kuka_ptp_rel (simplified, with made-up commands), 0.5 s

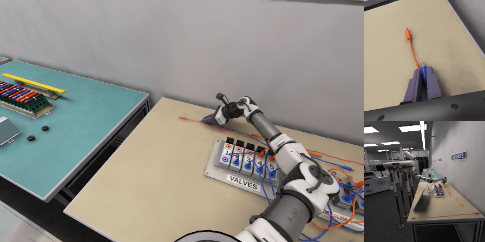R joints 37 77 -90 72 -59 60 -65, 861 163 19, 4 75 -66, 100 -5 0, 10. Torso joints 656. Base. Camera 246 32 593, 67 29 -69, 39 -92 0

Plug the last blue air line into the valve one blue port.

PTP_REL {A1 -0.13, A2 19.53, A3 -10.85, A4 13.35, A5 -8.31, A6 -5.84, A7 35.90}
GRIP(0.0)
SET_torso({t1 -2.0})
